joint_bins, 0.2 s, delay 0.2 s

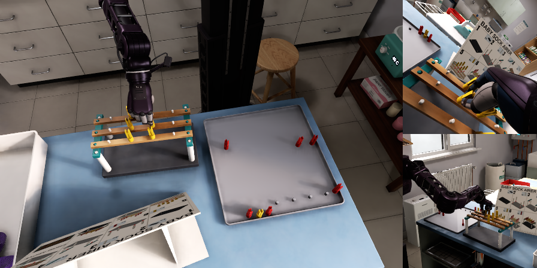R joints 118 127 -128 121 50 -50 28, 292 -477 172, 5 -3 -100, 93 -35 6, 0, tips 13 29 104, 14 45 105, 5 38 54, -9 35 48, -18 35 44. Torso joints 814. Base. Camera 768 -520 809, -50 20 -84, 42 91 -3

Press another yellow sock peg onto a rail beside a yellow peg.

127 127 131 129 130 126 128 37 128 122 128 127 135 127 128 128 129 128 128 129 128 128 129 128 128 128 128
